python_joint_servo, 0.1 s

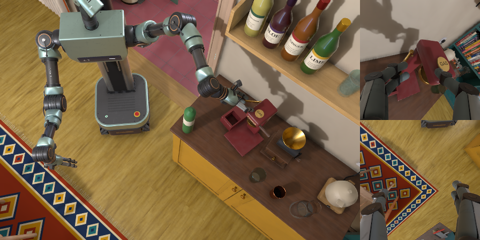R joints 58 0 58 0 -115 -90, 654 -240 841, 0 0 -100, 0 100 0, 126, tips 0 -75 146, 12 74 147, -12 74 147. L joints -23 143 71 -89 69 25, 531 694 1189, 12 81 -58, 89 16 42, 53, tips 0 39 145, 12 -33 146, -12 -29 146. Torso joints 564. Camera 1045 302 2383, -36 6 -93, 9 100 3
right.servo_j([1.005, 0.000, 1.009, -0.002, -2.014, -1.571])
right.gripper.move(0.126)
right.move_thumb(0.000, -0.075, 0.146)
right.move_index(0.012, 0.074, 0.147)
right.move_middle(-0.012, 0.074, 0.147)
left.servo_j([-0.399, 2.497, 1.240, -1.549, 1.213, 0.437])
left.gripper.move(0.053)
left.move_thumb(0.000, 0.039, 0.145)
left.move_index(0.012, -0.033, 0.146)
left.move_middle(-0.012, -0.029, 0.146)
torso.move(0.564)

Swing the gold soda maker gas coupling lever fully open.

right.servo_j([1.019, -0.005, 0.980, -0.007, -2.003, -1.569])
left.servo_j([-0.444, 2.493, 1.215, -1.516, 1.201, 0.402])
left.gripper.move(0.033)
left.move_thumb(0.000, 0.022, 0.142)
left.move_index(0.012, -0.023, 0.144)
left.move_middle(-0.012, -0.022, 0.145)
torso.move(0.563)
